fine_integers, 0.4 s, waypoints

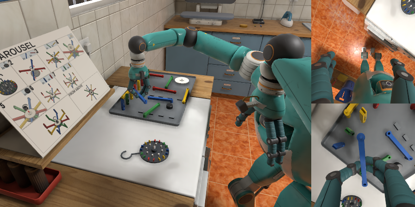R 559 -374 88, 0 -3 -100, -97 -25 0, 6, tips 0 -12 144, 12 11 146, -12 12 146. L 346 136 206, 0 0 -100, 0 -100 0, 126, tips 0 75 145, 12 -74 147, -12 -74 147. Base. Camera 707 483 589, -22 -82 -54, -97 26 -1
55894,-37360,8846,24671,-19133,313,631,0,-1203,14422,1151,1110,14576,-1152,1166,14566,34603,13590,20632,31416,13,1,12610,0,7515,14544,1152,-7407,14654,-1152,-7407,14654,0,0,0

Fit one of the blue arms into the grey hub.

59667,-26908,7425,28214,-13680,206,0,0,585,13525,1152,-376,13884,-1151,-161,13985,34603,13598,20620,31407,13,0,12610,0,7515,14544,1151,-7407,14654,-1152,-7407,14654,4,18,1
